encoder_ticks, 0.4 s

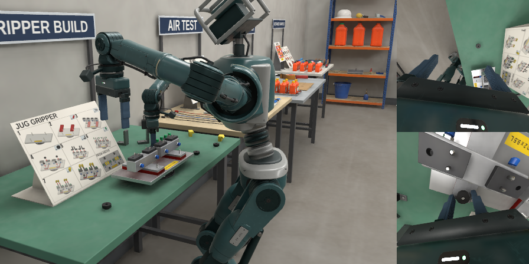R joints 93 38 -108 117 -95 74 -113, 373 -121 80, -2 1 -100, -22 98 1, 38. L joints 142 72 -122 106 -71 104 -103, 381 383 316, 0 0 -100, 71 -71 0, 110. Torso joints 389. Base. Camera 65 1425 578, 7 -96 -27, -100 -8 0
3103,2479,820,3384,972,2891,764,38,3669,2873,664,3255,1244,3232,874,110,389,0,0,2048

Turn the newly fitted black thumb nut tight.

3100,2475,815,3380,968,2889,566,0,3665,2876,662,3259,1240,3227,874,110,392,0,0,2048
